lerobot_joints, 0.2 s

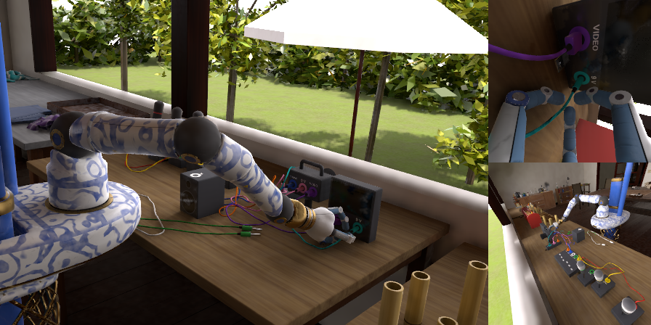R joints 74 79 46 89 -21 -24 -9, 638 -403 795, 86 -27 -43, 20 -61 77, 16, tips 0 -16 132, 14 8 133, -14 8 133. Torso joints 514. Base. Camera -416 -1059 1376, 67 68 -31, 72 -69 5
{"j1.pos": 74.4, "j2.pos": 78.6, "j3.pos": 46.0, "j4.pos": 89.0, "j5.pos": -21.3, "j6.pos": -24.0, "j7.pos": -9.0, "grip.pos": 12, "thumb_x.pos": 0.0, "thumb_y.pos": -16.3, "thumb_z.pos": 132.3, "index_x.pos": 13.7, "index_y.pos": 7.8, "index_z.pos": 132.9, "middle_x.pos": -14.2, "middle_y.pos": 8.3, "middle_z.pos": 132.8, "t1.pos": 513.7, "forward.pos": 0.0, "left.pos": 0.0, "turn_left.pos": 0.0}

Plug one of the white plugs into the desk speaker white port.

{"j1.pos": 76.1, "j2.pos": 76.2, "j3.pos": 46.3, "j4.pos": 92.1, "j5.pos": -21.4, "j6.pos": -24.3, "j7.pos": -8.5, "grip.pos": 20, "thumb_x.pos": 0.0, "thumb_y.pos": -24.3, "thumb_z.pos": 133.3, "index_x.pos": 18.7, "index_y.pos": 10.8, "index_z.pos": 132.9, "middle_x.pos": -18.2, "middle_y.pos": 10.3, "middle_z.pos": 132.8, "t1.pos": 513.5, "forward.pos": 0.0, "left.pos": 0.0, "turn_left.pos": 0.0}
